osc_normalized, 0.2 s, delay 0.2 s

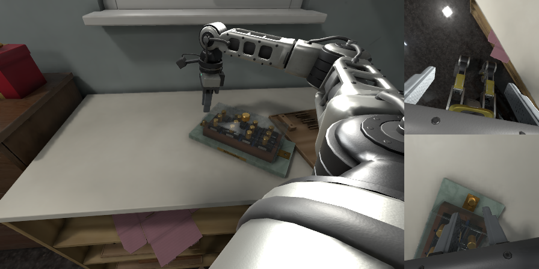R 444 -433 103, 6 6 -100, 77 -64 1, 34. L 361 103 378, 0 -1 -100, 0 -100 1, 110. Base. Head -46 42. Camera 99 -56 427, 52 -54 -67, -72 -70 0

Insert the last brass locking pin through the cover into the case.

[0.128, 0.204, 0.145, 0.112, -0.088, -0.022, 0.38, 0.000, 0.000, 0.000, 0.000, 0.000, 0.000, -1.00, -0.001, -0.001, -0.003, 0.000, 0.000]
